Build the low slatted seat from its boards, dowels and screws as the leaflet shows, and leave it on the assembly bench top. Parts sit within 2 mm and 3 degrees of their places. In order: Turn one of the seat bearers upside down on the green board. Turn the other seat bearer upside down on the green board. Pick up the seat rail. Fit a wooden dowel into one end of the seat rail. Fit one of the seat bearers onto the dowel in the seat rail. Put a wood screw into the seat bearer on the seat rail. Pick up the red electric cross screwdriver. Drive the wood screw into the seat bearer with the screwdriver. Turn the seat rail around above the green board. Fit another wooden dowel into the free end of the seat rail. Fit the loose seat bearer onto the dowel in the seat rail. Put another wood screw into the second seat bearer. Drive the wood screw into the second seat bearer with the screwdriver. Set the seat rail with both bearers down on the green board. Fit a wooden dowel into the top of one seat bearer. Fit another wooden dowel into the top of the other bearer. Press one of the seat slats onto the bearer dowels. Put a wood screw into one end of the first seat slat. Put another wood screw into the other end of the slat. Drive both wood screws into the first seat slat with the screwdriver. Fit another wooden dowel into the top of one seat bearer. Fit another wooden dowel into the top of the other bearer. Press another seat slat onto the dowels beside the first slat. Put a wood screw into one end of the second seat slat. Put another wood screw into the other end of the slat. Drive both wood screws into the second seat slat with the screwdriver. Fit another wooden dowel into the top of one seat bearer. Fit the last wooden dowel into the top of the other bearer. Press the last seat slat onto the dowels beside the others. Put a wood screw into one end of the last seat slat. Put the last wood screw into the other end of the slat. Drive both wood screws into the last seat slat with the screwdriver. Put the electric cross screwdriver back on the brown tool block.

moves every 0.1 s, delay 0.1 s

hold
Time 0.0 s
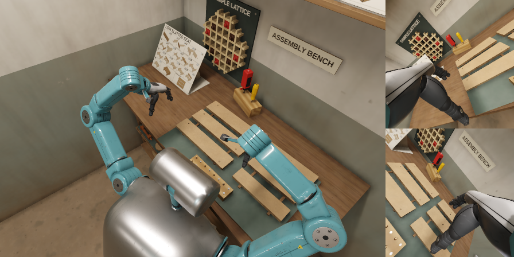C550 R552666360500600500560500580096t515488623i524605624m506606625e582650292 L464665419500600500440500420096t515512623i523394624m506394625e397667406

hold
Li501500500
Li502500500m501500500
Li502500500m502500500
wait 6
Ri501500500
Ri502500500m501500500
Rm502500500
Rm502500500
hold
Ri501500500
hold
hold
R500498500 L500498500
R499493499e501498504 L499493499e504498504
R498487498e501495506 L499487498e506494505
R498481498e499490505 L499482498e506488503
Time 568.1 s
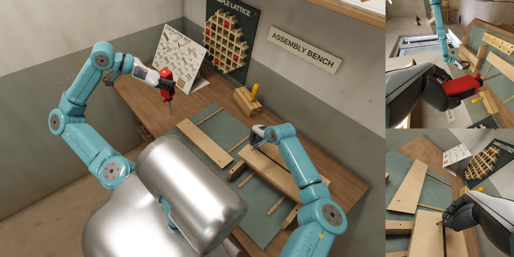C550 R566698392500600500480500598000t515540624i524553625m506554625e587656299 L473625409550562561422500563036t516479624i524428626m506429625e389644377

hold
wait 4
R500501500
hold
R500503500
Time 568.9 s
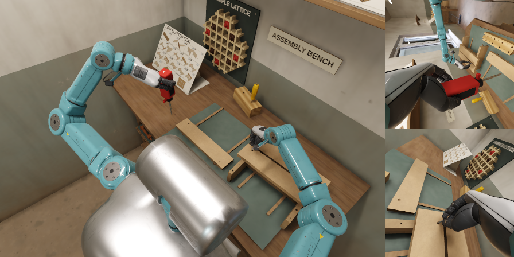C550 R566698392500600500480500598000t515540624i524553625m506554625e587657299 L473625409550562561422500563036t516479624i524428626m506429625e389644377

R500504500
R500506500
R500506500
R500505500
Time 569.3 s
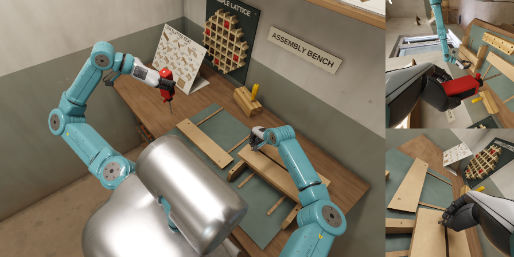C550 R566700392500600500480500598000t515540624i524553625m506554625e587658299 L473625409550562561422500563036t516479624i524428626m506429625e389644377

R500504499
R500505499
R500505500
R500503500
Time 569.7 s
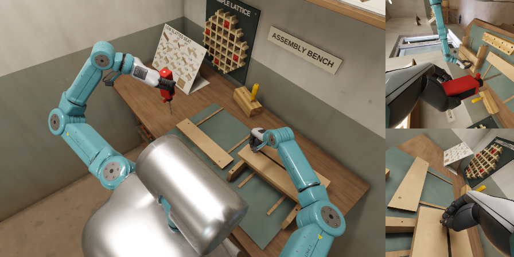C550 R566702392500600500480500598000t515540624i524553625m506554625e587659298 L473625409550562561422500563036t516479624i524428626m506429625e389644377

hold
hold
hold
Rt500500499i500501500m500501500
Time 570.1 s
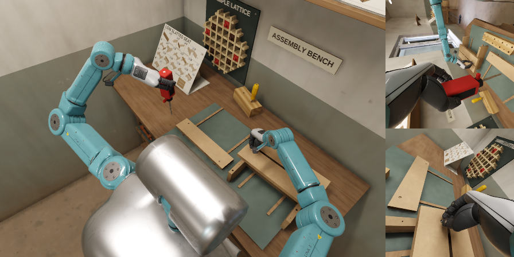C550 R566703392500600500480500598000t515540624i524553625m506554625e587659298 L473625409550562561422500563036t516479624i524428626m506429625e389644377

Rt500495500i500506500m500505500
Rt500492500i501509500m500508500
Rt500492500i500508500m500507500
Rt500495500
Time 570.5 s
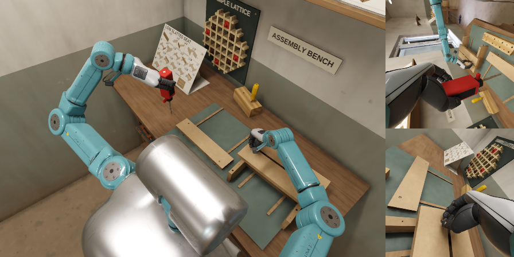C550 R566703392500600500480500598008t515536624i524558625m506559625e587659298 L473625409550562561422500563036t516479624i524428626m506429625e389644377

hold
hold
hold
R500499500
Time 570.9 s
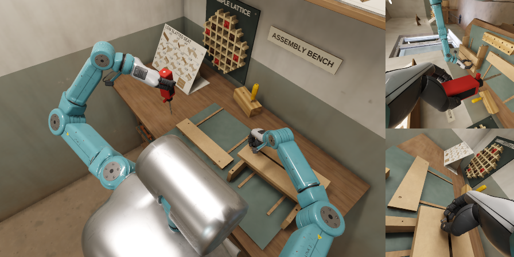C550 R566703392500600500480500598017t515531624i524563625m506563625e587659298 L473625409550562561422500563036t516479624i524428626m506429625e389644377

R500498500 L502500498
R500495500 L513501492500502500500
R500491500 L527502485500504500500
R500484500 L540503478500505501500
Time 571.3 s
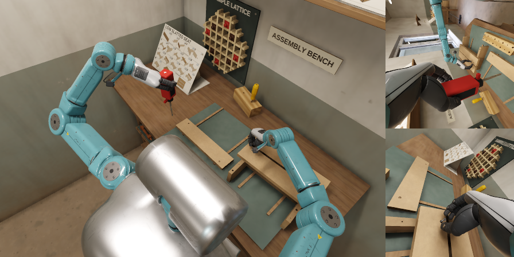C550 R566702392500600500480500598017t515531624i524563625m506563625e587659298 L475626408550562561423500564036t516479624i524428626m506429625e389644377

R501479498 L547503474500506501500
R507476490 L552503471500506500500
R514476480500499500500 L554502469500507500500
R520474470e524487474 L556500468500507500500
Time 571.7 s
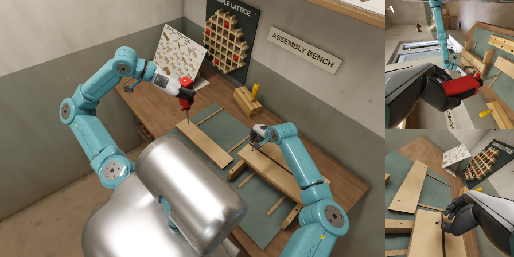C550 R567694391500600500480500598017t515531624i524563625m506563625e588655297 L494627398554562557428499569036t516479624i524428626m506429625e398640386

R524472464500499500500 L556499468500507500500e546481523
R528472458 L555499468500507500500e549479519
R531474454499498500500 L555499468500507500500e553481516
R533477451 L556499469500507500500e556482512
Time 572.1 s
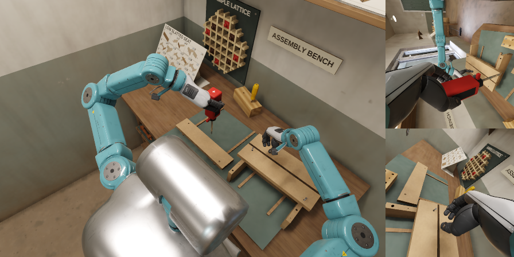C550 R577683377500600501479499598017t515531624i524563625m506563625e599650284 L518628385559563551435499576036t516479624i524428626m506429625e418632396

R534481450 L556499469500506500500e558482507
R534484449499499501500 L556499469500506500500e557482502
R533486448499498501500 L555500469500507500500
R534489448 L555501470500507500500
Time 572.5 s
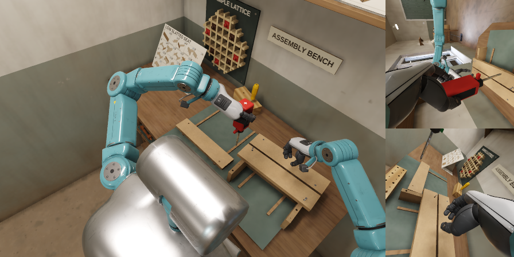C550 R592674353500600501477499597017t515531624i524563625m506563625e608648260 L545628369563564544444498583036t516479624i524428626m506429625e448623399

R535492449 L556503470500507500500
R535495448500499500500 L556505470500507500500
R535497447500498500500 L555507470500507500500e554497482
R535500448 L555510471501507500500e553500478
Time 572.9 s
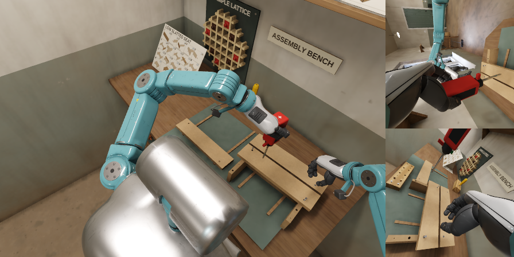C550 R605671335500600501476499597017t515531624i524563625m506563625e610649245 L565630358566565538452498587036t516479624i524428626m506429625e466622395

R534503449499499500500 L554513471501508500500e551503475
R534508449499499500500 L553518472500508500500e549511474
R533510451499499500500 L551522474500508500500e544515473
R530515455499499500500 L545526477500508500500e539517474
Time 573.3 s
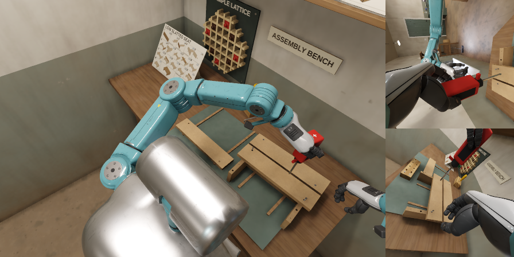C550 R619672313500600501473499596017t515531624i524563625m506563625e607649227 L588635345569565531462497592036t516479624i524428626m506429625e488623385

R525519462499499500500 L538528481500507500500
R519521471 L529529487500505500500
R513524480500499500500 L520529491500504500500e513511488
R507524490 L510526496e504503496
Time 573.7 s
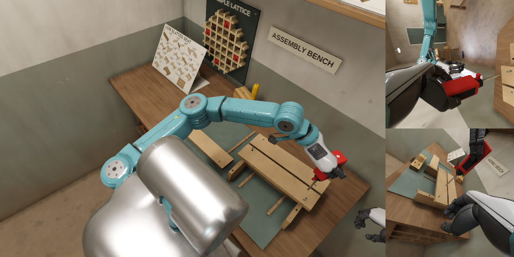C550 R630679297500600500472500596017t515531624i524563625m506563625e604651216 L604647336571566523471497596036t516479624i524428626m506429625e502631375

R502521497 L503520500e499499501
R499512500 L499512501e499499502
R499504500 L499504501e499498501
hold
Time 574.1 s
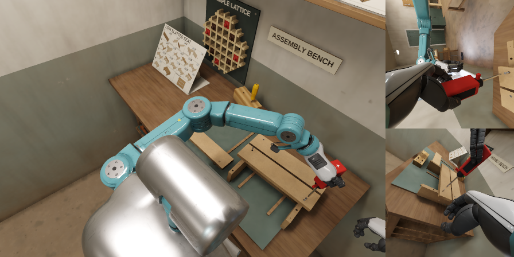C550 R632687294500600501471499596017t515531624i524563625m506563625e603652214 L607656335572566522473497596036t516479624i524428626m506429625e503632374

hold
hold
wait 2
L500503500
L500506500
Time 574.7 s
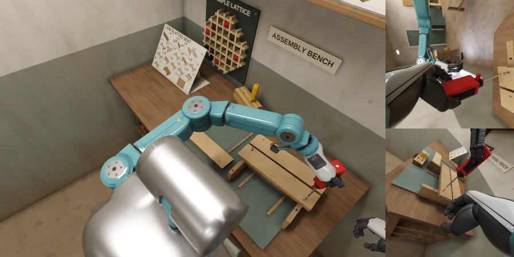C550 R632687294500600500471499596017t515531624i524563625m506563625e603652214 L607656335572566522473497596036t516479624i524428626m506429625e503631374

L500507501501500499500
L500505501
L499503500
hold
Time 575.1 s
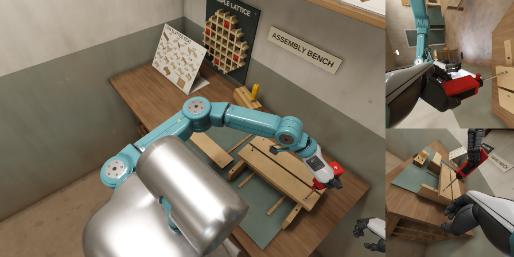C550 R632688294500600500471499596017t515531624i524563625m506563625e603652214 L607659335572565523473497596036t516479624i524428626m506429625e503633375

hold
L500499500
hold
hold
hold
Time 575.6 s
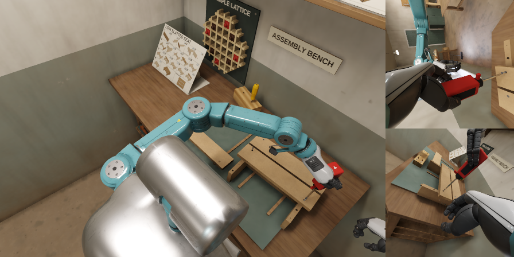C550 R632688294500600500471499596017t515531624i524563625m506563625e603652214 L607660335572565523473497596036t516479624i524428626m506429625e503633375

L500500499
L500501499
L499501499
L499501499
L499501500
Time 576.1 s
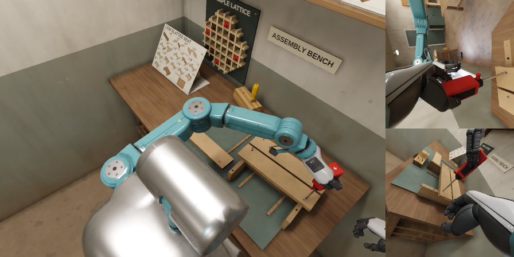C550 R632688294500600500471499596017t515531624i524563625m506563625e603652214 L607660335572565523473497596036t516479624i524428626m506429625e503633375

L500502500
L500502500
L500502500
L500503500
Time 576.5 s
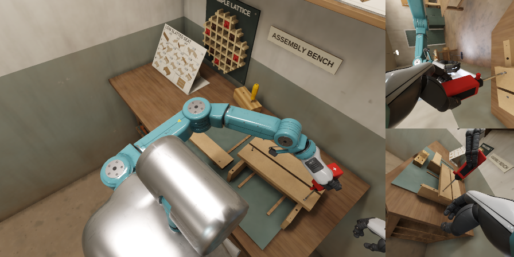C550 R632687294500600500471499596017t515531624i524563625m506563625e603652214 L607661335572565523473497596036t516479624i524428626m506429625e503634375

L500504500
L500506500
L500508501
L501509501
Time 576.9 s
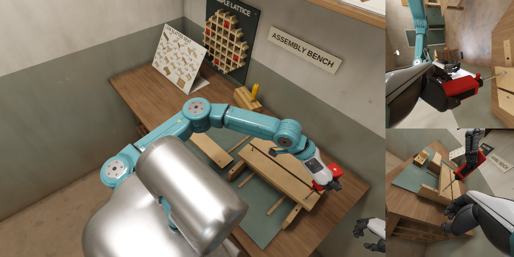C550 R632687294500600500471499596017t515531624i524563625m506563625e603652214 L607661335573565522473497596036t514479624i523428626m506429625e503634375

L501509501
hold
hold
L500509501
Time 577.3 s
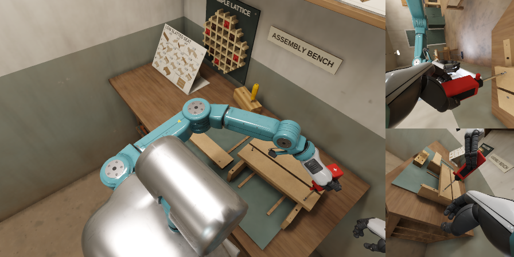C550 R632687294500600501471499596017t515531624i524563625m506563625e603652214 L607662335573564523473497596036t514479624i523428626m506429625e503635375

hold
hold
hold
hold
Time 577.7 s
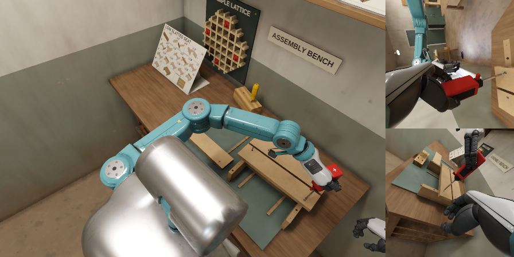C550 R632687294500600500471499596017t515531624i524563625m506563625e603652214 L607662335573564523473497596036t514479624i523428626m506429625e503635375

hold
hold
hold
hold
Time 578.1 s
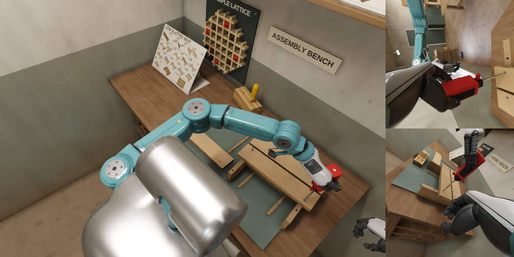C550 R632687294500600500471499596017t515531624i524563625m506563625e603652214 L607662335573564523473497596036t514479624i523428626m506429625e503635375

hold
hold
L501509501
L501510502
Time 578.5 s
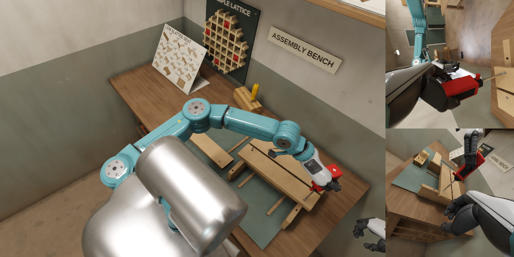C550 R632687294500600501471499596017t515531624i524563625m506563625e603652214 L607662335573564523472497596036t514479624i523428626m506429625e503635375

hold
L500510501
hold
L500510501
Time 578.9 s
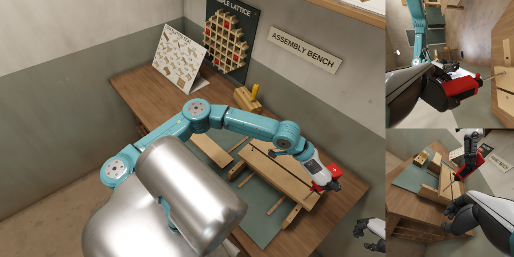C550 R632687294500600501471499596017t515531624i524563625m506563625e603652214 L608663335573564523472498596036t514479624i523428626m506429625e503635375

L501510502
hold
L500510501
L500510501
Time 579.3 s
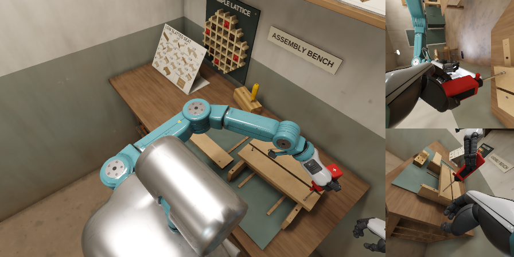C550 R632687294500600501471499596017t515531624i524563625m506563625e603652214 L608663335573564523472498596036t514479624i523428626m506429625e503635375

L500510501
hold
hold
L501510501
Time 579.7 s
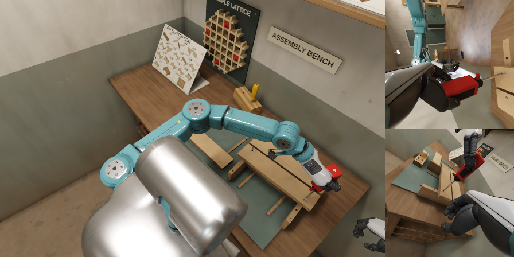C550 R631687294500600501471499596017t515531624i524563625m506563625e603652214 L608663335573564523472498596036t514479624i523428626m506429625e503635376

L501511501
hold
hold
hold
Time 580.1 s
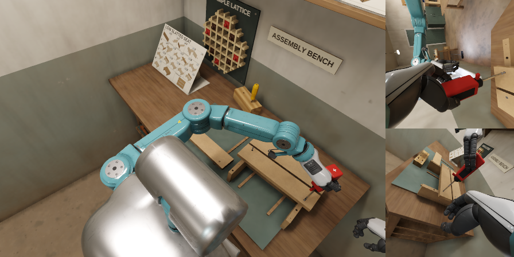C550 R631687294500600501471499596017t515531624i524563625m506563625e603652214 L608663335573564523472498596036t514479624i523428626m506429625e503636375

L500511501
hold
hold
hold
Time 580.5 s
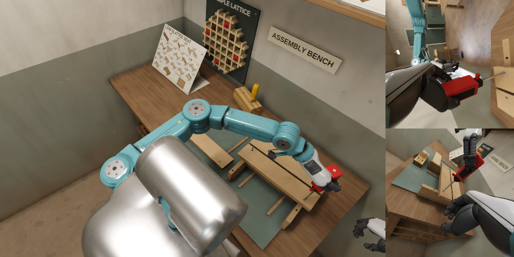C550 R631687294500600501471499596017t515531624i524563625m506563625e603652214 L608664335573564523472498596036t514479624i523428626m506429625e503636376

L500511501
hold
L500511501
hold
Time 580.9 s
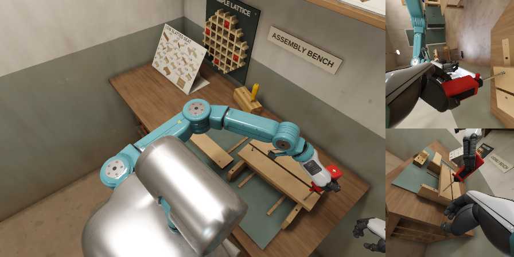C550 R631687294500600501471499596017t515531624i524563625m506563625e603652214 L608664335573564523472498596036t514479624i523428626m506429625e503636376

hold
L500511501
hold
L500511501
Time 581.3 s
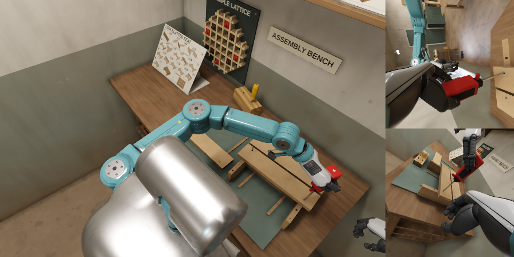C550 R631687294500600501471499596017t515531624i524563625m506563625e603652214 L608664335573564523472498596036t514479624i523428626m506429625e503636376

hold
hold
L501511501
hold
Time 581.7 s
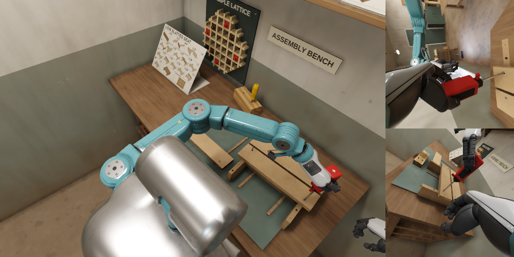C550 R631687294500600501471499596017t515531624i524563625m506563625e603652214 L608664335573564523472498596036t514479624i523428626m506429625e503636376

L500511501
L500512501
hold
hold
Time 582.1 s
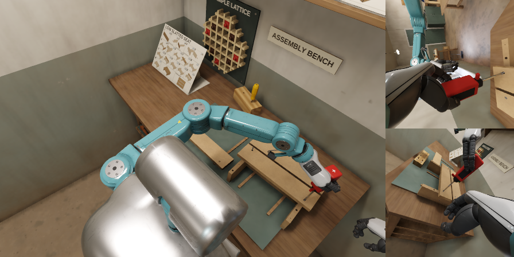C550 R631687294500600501471499596017t515531624i524563625m506563625e603652214 L608664335573564523472498596036t514479624i523428626m506429625e503636376

hold
L500512501
hold
L500512501
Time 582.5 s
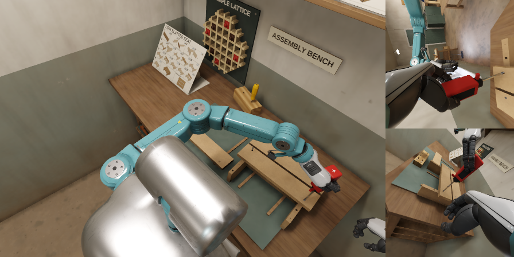C550 R631687294500600501471499596017t515531624i524563625m506563625e603652214 L608665335573564523472498596036t514479624i523428626m506429625e503636376

hold
L500512501
hold
L500512501
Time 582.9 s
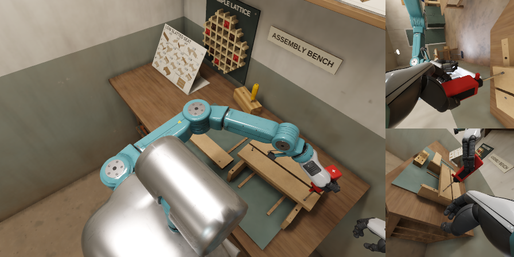C550 R631687294500600501471499596017t515531624i524563625m506563625e603652214 L608665335573564523472498596036t514479624i523428626m506429625e503636376

L500513501
hold
hold
hold
